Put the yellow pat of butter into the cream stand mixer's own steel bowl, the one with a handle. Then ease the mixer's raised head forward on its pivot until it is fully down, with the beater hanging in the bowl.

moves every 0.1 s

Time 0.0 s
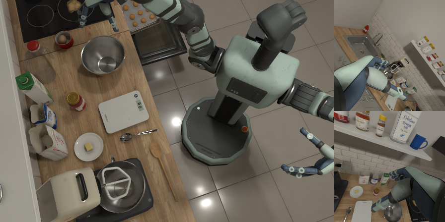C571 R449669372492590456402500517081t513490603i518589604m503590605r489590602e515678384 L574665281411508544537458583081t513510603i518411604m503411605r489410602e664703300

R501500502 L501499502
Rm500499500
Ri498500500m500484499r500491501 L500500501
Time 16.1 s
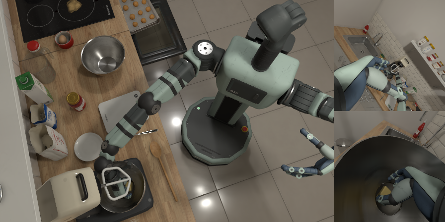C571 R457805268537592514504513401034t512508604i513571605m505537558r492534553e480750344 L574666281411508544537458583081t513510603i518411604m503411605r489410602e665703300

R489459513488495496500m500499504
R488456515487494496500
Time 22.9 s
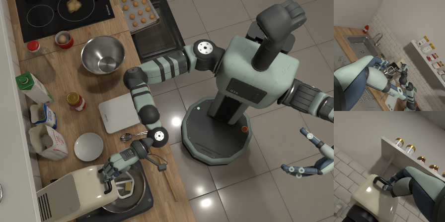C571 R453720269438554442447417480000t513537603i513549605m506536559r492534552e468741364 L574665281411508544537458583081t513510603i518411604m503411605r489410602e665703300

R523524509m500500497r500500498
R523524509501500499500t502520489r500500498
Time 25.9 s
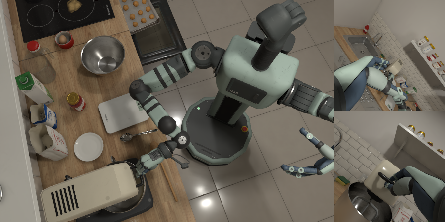C571 R473762276444564448438426475000t514544600i513552606m506538553r491537547e470767364 L574666281411508544537458583081t513510603i518411604m503411605r489410602e665703300

Rt500499500i499500500
Rt500499500i500499500
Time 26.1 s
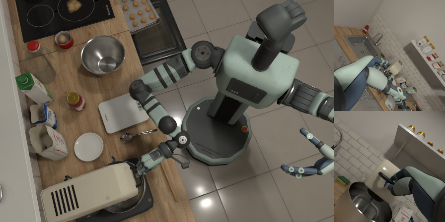C571 R473762276444565448438426475000t514544600i512557607m506538553r491537547e470767364 L574666281411508544537458583081t513510603i518411604m503411605r489410602e665703300

R502501501t500498500
Rt500498500i501496499
Rt500494501i501498498
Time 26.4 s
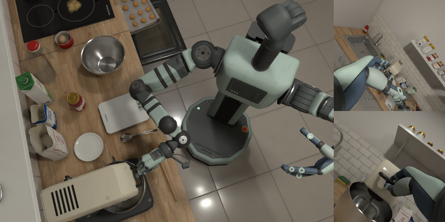C571 R473762276444564448438426474000t514543600i513558607m506538553r491536547e470767364 L574665281411508544537458583081t513510603i518411604m503411605r489410602e665703300

R502499502t499485503i500502498m500499504r500500503
R506495505t499480503i500506498m500498506r501498506
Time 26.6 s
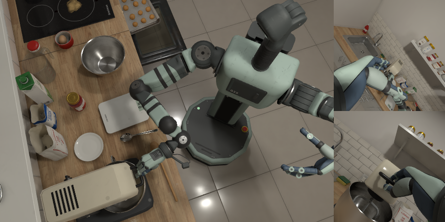C571 R473763276444565448438426474000t513537602i513558605m506537553r491536548e470767364 L574665281411508544537458583081t513510603i518411604m503411605r489410602e665703300

R509489509t499479503i500510499m500498506r501497508
R513482513499499501500t500482502i501513499m500500505e500502502
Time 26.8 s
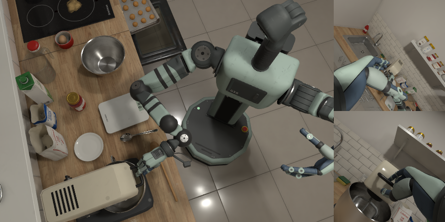C571 R475761278444565448438426474014t513523604i513565605m506535558r492534553e470769364 L574666281411508544537458583081t513510603i518411604m503411605r489410602e665703300

R517476514498497502500t500484501i501514499m500501504e497495502
R519470512496495503500t500486500i500510500e496489501
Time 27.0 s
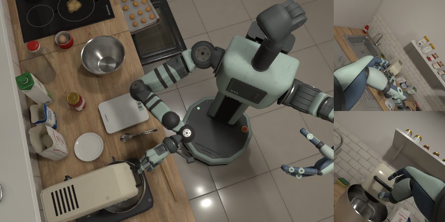C571 R479756280445563446440425474029t513513605i513573604m506536561r492533555e470768365 L574665281411508544537458583081t513510603i518411604m503411605r489410602e665703300

R520467508495493504500t500487500i499508501e496485501
R519467506494493505500t500488499i499507501
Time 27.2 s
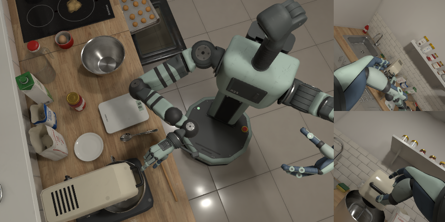C571 R483749282446560441443422474040t512505605i513579605m506536562r492533556e469766365 L575665281411508544537458583081t513510603i518411604m503411605r489410602e665703300

R517469506494493505500t500488500i500508500
R515473505495493504500t500489499i500507499
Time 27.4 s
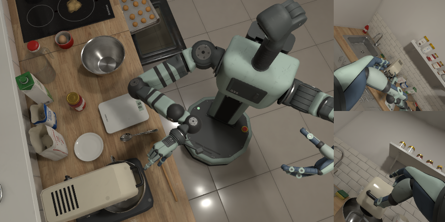C571 R487743283447555436447419474051t512497604i513585605m506536562r492533556e469763364 L574665281411508544537458583081t513510603i518411604m503411605r489410602e665703300

R513477505496495504500t500492499
R508486504497497502500
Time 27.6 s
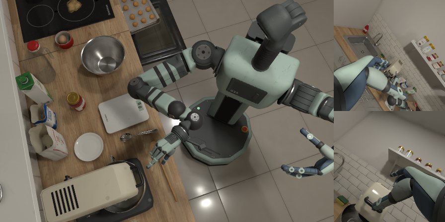C571 R489738283448552432450417475059t512491604i513588604m506536562r492533556e469762364 L574665281411508544537458583081t513510603i518411604m503411605r489410602e665703300

hold
hold
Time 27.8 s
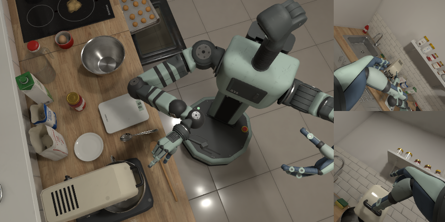C571 R490737284448551431451416475060t512490603i513589604m506536562r492533556e468762364 L575665281411508544537458583081t513510603i518411604m503411605r489410602e665703300

hold
hold
hold
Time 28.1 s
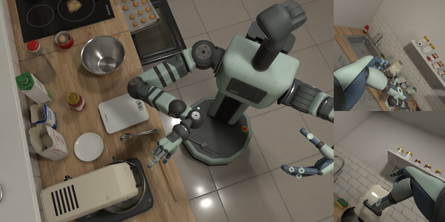C571 R490737284448551431451416475060t513490603i513589604m506536562r492533556e468761364 L574665281411508544537458583081t513510603i518411604m503411605r489410602e665703300

R499499501
hold
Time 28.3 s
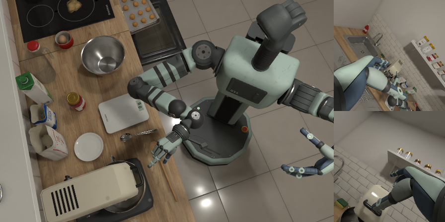C571 R490737283448551431451416475060t513490603i513589604m506536562r492533556e468761364 L575665281411508544537458583081t513510603i518411604m503411605r489410602e665703300

hold
hold
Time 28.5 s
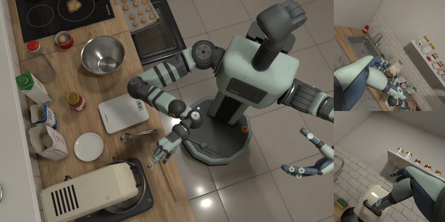C571 R490737283448551431451416475060t513490603i513589604m506536562r492533556e468761364 L574665281411508544537458583081t513510603i518411604m503411605r489410602e665703300

hold
hold
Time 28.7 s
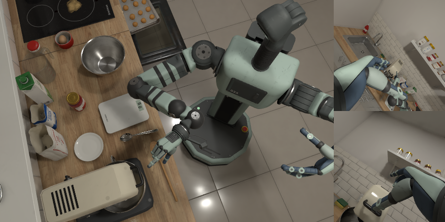C571 R490737283448551431451416475060t513490603i513589604m506536562r492533556e468761364 L574665281411508544537458583081t513510603i518411604m503411605r489410602e665703300

hold
hold
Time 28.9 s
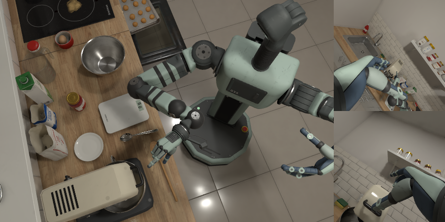C571 R490737283448551431451416475060t513490603i513589604m506536562r492533556e468761364 L575665281411508544537458583081t513510603i518411604m503411605r489410602e665703300

hold
hold
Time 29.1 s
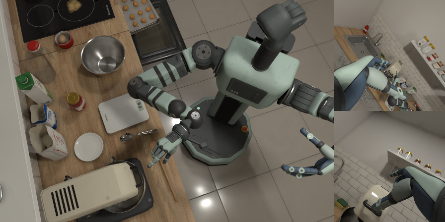C571 R490737283448551431451416475060t513490603i513589604m506536562r492533556e468761364 L575665281411508544537458583081t513510603i518411604m503411605r489410602e665703300

done
